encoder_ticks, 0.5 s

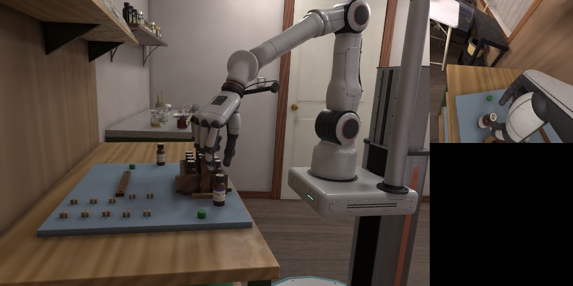R joints -15 -7 126 25 37 -65, 502 206 140, 0 0 -100, 70 71 0, 27, tips 21 33 177, 21 100 178, 9 62 105, -14 57 94, -30 55 85. Torso joints 484. Base. Camera 626 1004 365, -13 -97 -21, -99 13 2
1879,1974,3482,2332,2473,1308,27,21,33,177,21,100,178,9,62,105,-14,57,94,-30,55,85,484,0,0,2048

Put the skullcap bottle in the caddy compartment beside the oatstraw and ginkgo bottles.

1880,1996,3506,2391,2431,1264,17,21,40,177,21,92,178,9,62,105,-14,57,93,-31,56,84,484,0,0,2048
